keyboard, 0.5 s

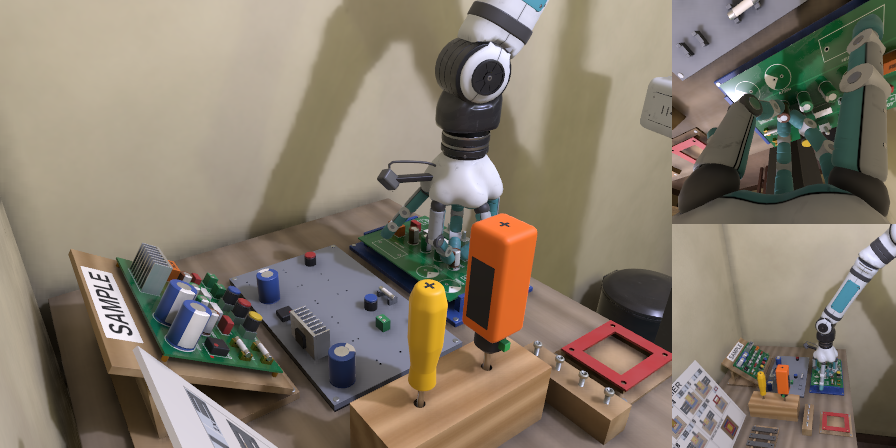R 158 374 641, 0 100 3, 75 -2 67, 10, tips 0 -12 145, 100 -32 140, 8 10 146, -8 11 146, -95 -31 143. Base. Camera 420, -1 45 89, 100 3 0

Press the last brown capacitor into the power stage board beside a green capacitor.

> f6 x10 thumb 0 -5 3 middle 4 4 4 ring -4 3 4 little 1 0 1
